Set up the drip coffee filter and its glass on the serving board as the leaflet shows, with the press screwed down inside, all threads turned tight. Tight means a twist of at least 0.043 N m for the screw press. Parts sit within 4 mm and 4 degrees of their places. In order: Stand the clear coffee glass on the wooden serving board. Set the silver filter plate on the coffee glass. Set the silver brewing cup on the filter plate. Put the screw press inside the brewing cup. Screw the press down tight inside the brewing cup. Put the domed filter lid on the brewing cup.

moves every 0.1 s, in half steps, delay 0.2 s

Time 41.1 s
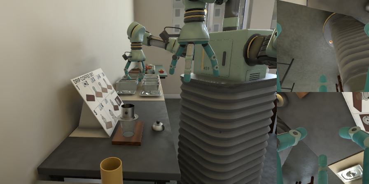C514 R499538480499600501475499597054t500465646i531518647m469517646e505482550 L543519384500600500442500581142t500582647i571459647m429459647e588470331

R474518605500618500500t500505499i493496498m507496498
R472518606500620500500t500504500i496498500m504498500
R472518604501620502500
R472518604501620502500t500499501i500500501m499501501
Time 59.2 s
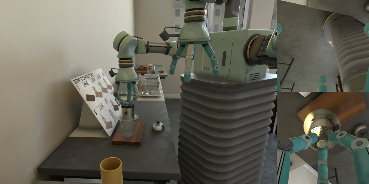C514 R489553421500600501585500553022t500481647i517509647m483509646e491493491 L543519383500600500442500581142t500582647i571459647m429459647e588470331

R501498504499340498500
R501496504499340498500
R501496504499340498500
R501496502500340500500
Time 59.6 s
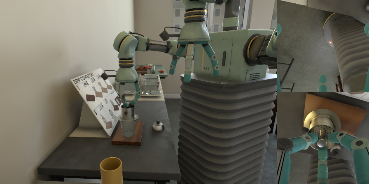C514 R489553421500600501517499599022t500481647i517509647m483509646e492489491 L543519383500600500442500581142t500582647i571459647m429459647e588470331

R503498501498340501500
R503498501498340501500
R503498501500338500500
R501496502500338500500
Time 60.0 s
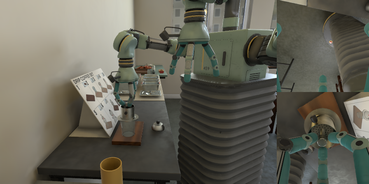C514 R489553421500600500439500579022t500481647i517509647m483509646e493485491 L543519383500600500442500581142t500582647i571459647m429459647e588470331

R501498504500338500500
R501496502500340500500
R503498503500348500500
R503498501500386500500
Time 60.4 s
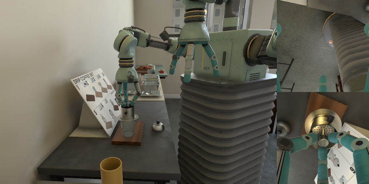C514 R489553421500600500400500507022t500481647i517509647m483509646e493482491 L543519383500600500442500581142t500582647i571459647m429459647e588470331

hold
R501496502500470500500
hold
hold
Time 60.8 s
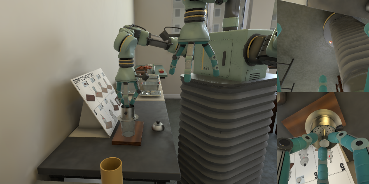C514 R489553421500600500413500451022t500481647i517509647m483509646e494480490 L543519383500600500442500581142t500582647i571459647m429459647e588470331

hold
R503498501t500504500i496498500m503498500
Rt500505500i495498500m504498500
Rt500505500i495497500m504498500
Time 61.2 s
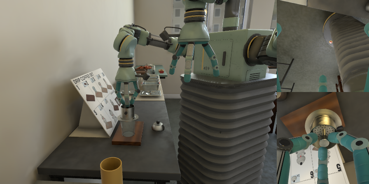C514 R489553421500600500414500449021t500482647i517509647m484509646e494480490 L543519383500600500442500581142t500582647i571459647m429459647e588470331

Rt500505500i495497500m504498500
Rt500503499i496498498m503498499
Rt500507496i490494494m510495495
Rt500511493i484491489m515491490
Rt500512493i483490489m516491489
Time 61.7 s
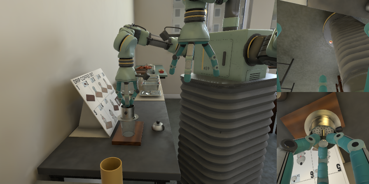C514 R489553421500600500414500449014t500486647i513507647m487508647e494480490 L543519383500600500442500581142t500582647i571459647m429459647e588470331

Ri484491490m516491490
hold
Rm515492491
R501500504
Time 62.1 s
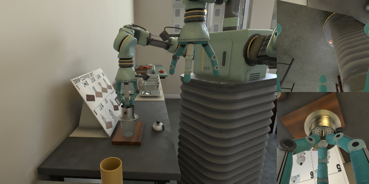C514 R489553421500600500414500449012t500486646i512507646m487507646e494480490 L543519383500600500442500581142t500582647i571459647m429459647e588470331

R501504504500508500500
R501504504500546500500
R501504504500592500500e496520499
R501502504500630500500
R501502502500650500500
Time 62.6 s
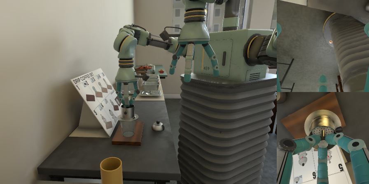C514 R489554421500600500407500464012t500487646i512507646m487507646e494481490 L543518383500600500442500581142t500582647i571459647m429459647e588470331

R501502504500658500500
R501502504500660500500
R501502504500662500500
R501502504500662500500e494532500
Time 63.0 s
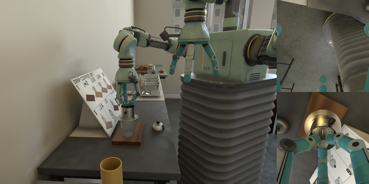C514 R489554421500600500408500540012t500487646i512507646m487507646e493484491 L543519383500600500442500581142t500582647i571459647m429459647e588470331

R501502504500662500500
R502502506500662500500
R502502506500662500500
R501502504500662500500
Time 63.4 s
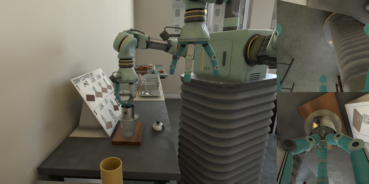C514 R489554421500600500468500595012t500487646i512507646m487507646e492487491 L543519383500600500442500581142t500582647i571459647m429459647e588470331

R501502504500662500500
R501504504500662500500
R503502503500662500500
R503502503500662500500e497538497
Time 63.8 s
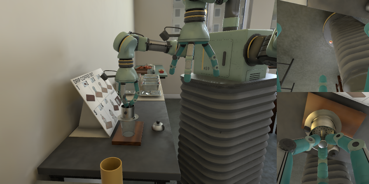C514 R489554421500600500549500587012t500486646i512507646m487507646e491491492 L543519383500600500442500581142t500582647i571459647m429459647e588470331

R503502503502662499500
R501502504500662500500
R501504502500662500500
R503502501500662500500
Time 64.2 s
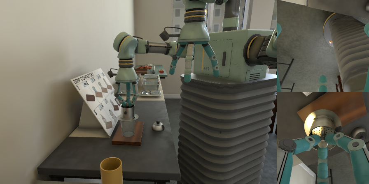C514 R489554421500600500598500522012t500486646i512507646m487507646e491496492 L543519383500600500442500581142t500582647i571459647m429459647e588470331

R503502501500662500500
R503502501500662500500e500548494 Le498500501
R501502502500662500500
R501502502500660500500
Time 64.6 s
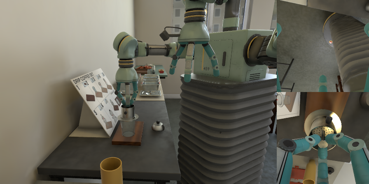C514 R489554421500600500582500443012t500487646i512507646m487507646e491501492 L543518383500600500442500581142t500582647i571459647m429459647e588470331

R501502504500660500500
R503502503500654500500
R503502503500616500500
hold
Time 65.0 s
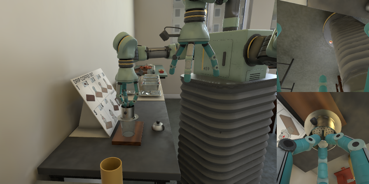C514 R489554421500600500514500401012t500487646i512507646m487507646e491507491 L543518383500600500442500581142t500582647i571459647m429459647e588470331

R501502502500532500500
hold
hold
hold
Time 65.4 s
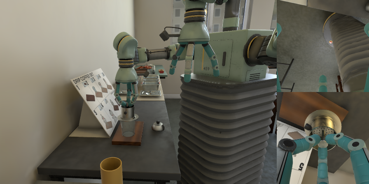C514 R489554421500600500483500401012t500487646i512507646m487507646e491510490 L543518383500600500442500581142t500582647i571459647m429459647e588470331

R503498501t500509496i488494494m512494494
R503496501t500503499i496498498m504498498
Rt500499500i501500500m499500500
R503496501500492500500t500498500i502501500m498501500
R503496501500454500500t500497500i502501500m498501500
R501496502500408500500
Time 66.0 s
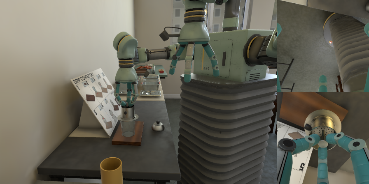C514 R489554421500600500483500401016t500485646i514508647m485508646e491509490 L543519383500600500442500581142t500582647i571459647m429459647e588470331

R501496502500370500500
R501498502500350500500t500499500i502501500
R501498502499342498500t500499500m499501500
R501498502499340498500t500499500e500466500
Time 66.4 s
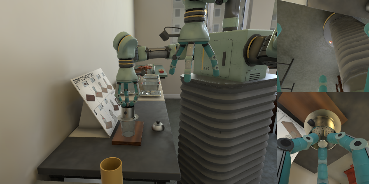C514 R489553421500600500536500407019t500482646i515508647m484508646e491505491 L543518383500600500442500581142t500582647i571459647m429459647e588470331

R501498502499340498500t500499500i501501500
R501496502500340500500
R503496501498340501500t500499500
R503496501498340501500
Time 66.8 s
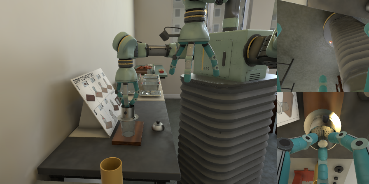C514 R489554421501600500593499464022t500481646i517509647m483509646e491499491 L543519383500600500442500581142t500582647i571459647m429459647e588470331

R503496501500338500500
R501498504500338500500
R501498502500338500500
R501498504500340500500
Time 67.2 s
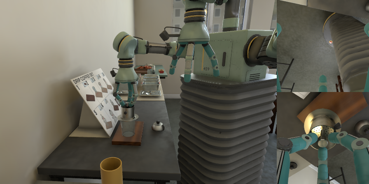C514 R489553421500600501589500546023t500481646i517510647m483509646e491494491 L543518383500600500442500581142t500582647i571459647m429459647e588470331

R503498501500340500500e503480497
R503496501500340500500
R503496501500338500500
R501498504500338500500
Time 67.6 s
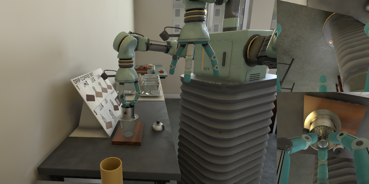C514 R489553421500600501526499597023t500481646i517510647m483509646e492490491 L543518383500600500442500581142t500582647i571459647m429459647e588470331

R501498504499338498500
R501498502499340498500
R503498501500340500500
R503496501498340501500
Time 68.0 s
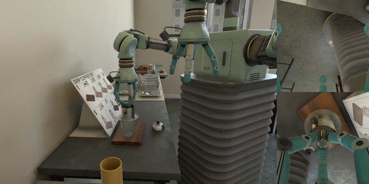C514 R489554421500600501445499583023t500481646i517510647m483509646e493486491 L543519383500600500442500581142t500582647i571459647m429459647e588470331

R503496501498338501500
R501496504500338500500
R501498502500338500500
R501498502500346500500
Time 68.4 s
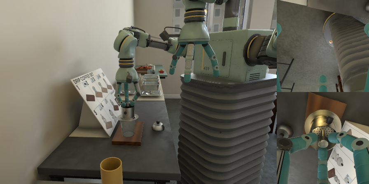C514 R489553421500600500401500515023t500481646i517510647m483509646e493482491 L543519383500600500442500581142t500582647i571459647m429459647e588470331

R503498501500386500500
R501496502500432500500
hold
hold
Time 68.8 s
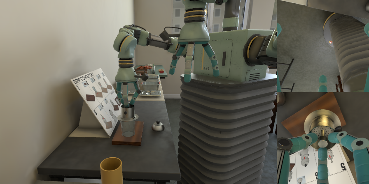C514 R489553421500600500413499450023t500481646i517510647m483509646e494480491 L543519383500600500442500581142t500582647i571459647m429459647e588470331

hold
hold
Rt500503500i496498500m503499500
Rt500504500m504498500
Rt500504500i496498500
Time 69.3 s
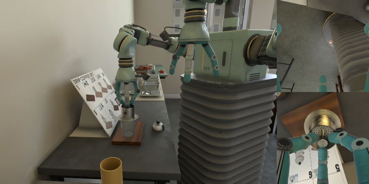C514 R489553421500600500416500446023t500481646i517510647m483509646e494480490 L543519383500600500442500581142t500582647i571459647m429459647e588470331

Rt500504500i496497500m504498500
Rt500499500i498499500m499500500
Rt500504498i494496497m506497497
Rt500509495i488493492m512493493
Ri489494493
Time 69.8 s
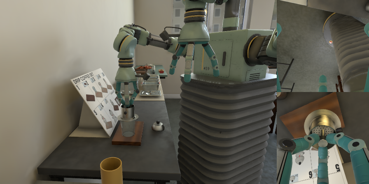C514 R489553421500600500415500447016t500484647i513508647m486508647e494480490 L543519383500600500442500581142t500582647i571459647m429459647e588470331

Rm510494494
hold
R503498503m511494494
R503502503i489494494
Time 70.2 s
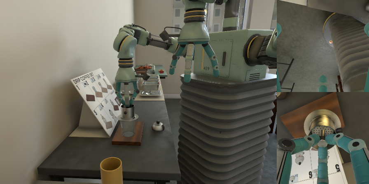C514 R489553421500600500415500447013t500485646i512507646m487507646e494480490 L543519383500600500442500581142t500582647i571459647m429459647e588470331

R503506501500508500500t500509496
R503506501500546500500m511493494
R501504502500592500500t500510496i488493493m512493493e495524498
R501504504500630500500t500511495i486492492m514491492
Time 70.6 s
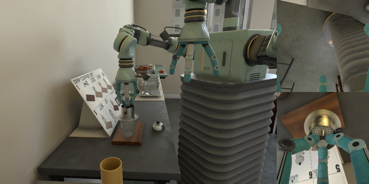C514 R489554421500600500415500448013t500485646i512507646m488507646e494480490 L543518383500600500442500581142t500582647i571459647m429459647e588470331

R501504504500650500500i485492491
R501504504500658500500
R501504504500662500500
R501504504500662500500
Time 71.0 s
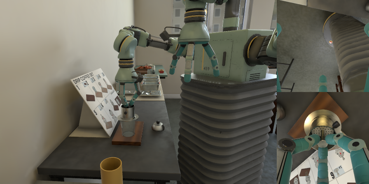C514 R489554421500600500400500508012t500486646i512507646m488507645e493483491 L543519383500600500442500581142t500582647i571459647m429459647e588470331

R501504504500662500500
R501504504500662500500
R501504504500662500500
R501504504500664500500
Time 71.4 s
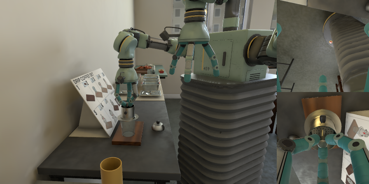C514 R489554421500600500439500579012t500486646i512507646m488507645e492486491 L543518383500600500442500581142t500582647i571459647m429459647e588470331

R501504504500664500500
R501504504500664500500e495536498
R501504504500662500500
R501504504500662500500
